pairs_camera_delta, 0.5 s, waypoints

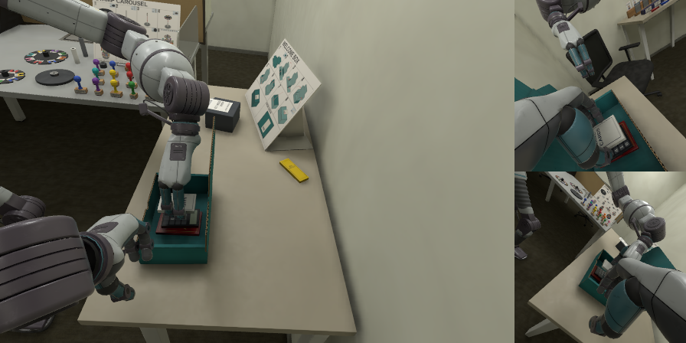R -221 177 498, 6 73 68, -6 -68 73, 50, tips 22 23 153, 29 93 154, 6 93 154. L -199 72 696, -11 73 67, -7 -68 73, 52, tips 21 -18 153, 30 -90 154, 5 -91 154. Base. Camera 1384, 11 -73 -67

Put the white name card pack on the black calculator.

R: position x=+0 y=+0 z=-1 rotation rx=+0.1 ry=-0.4 rz=-0.3 grip=-1 thumb thumb_x=+0 thumb_y=+0 thumb_z=+0 index index_x=+0 index_y=+1 index_z=+0 middle middle_x=+0 middle_y=+0 middle_z=+0 | L: position x=-4 y=+37 z=+34 rotation rx=-0.1 ry=+0.2 rz=-0.2 grip=-15 thumb thumb_x=+0 thumb_y=-4 thumb_z=+0 index index_x=+0 index_y=+2 index_z=+0 middle middle_x=+0 middle_y=+1 middle_z=+0 | base forward=+0 left=+0 turn_left=+0.0
